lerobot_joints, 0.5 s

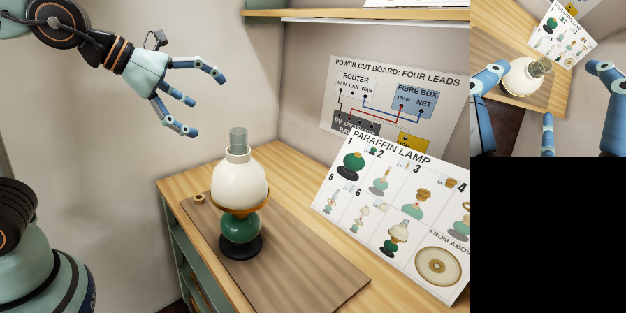R joints 4 -33 126 -1 27 76, 391 -30 444, 79 -7 -61, 8 -97 21, 115, tips 0 -65 147, 57 33 146, -56 33 146. Torso joints 269. Camera 266 -525 613, 32 80 -50, 92 -39 -2
{"j1.pos": 4.2, "j2.pos": -33.3, "j3.pos": 126.4, "j4.pos": -0.6, "j5.pos": 26.5, "j6.pos": 75.9, "grip.pos": 81, "thumb_x.pos": 0.0, "thumb_y.pos": -65.4, "thumb_z.pos": 146.8, "index_x.pos": 56.6, "index_y.pos": 32.8, "index_z.pos": 146.3, "middle_x.pos": -56.1, "middle_y.pos": 33.1, "middle_z.pos": 146.4, "t1.pos": 269.0}

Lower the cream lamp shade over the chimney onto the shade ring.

{"j1.pos": 4.3, "j2.pos": -35.0, "j3.pos": 126.9, "j4.pos": -0.3, "j5.pos": 28.2, "j6.pos": 75.9, "grip.pos": 81, "thumb_x.pos": 0.0, "thumb_y.pos": -65.6, "thumb_z.pos": 146.8, "index_x.pos": 56.9, "index_y.pos": 32.8, "index_z.pos": 146.4, "middle_x.pos": -56.1, "middle_y.pos": 32.1, "middle_z.pos": 146.4, "t1.pos": 269.0}
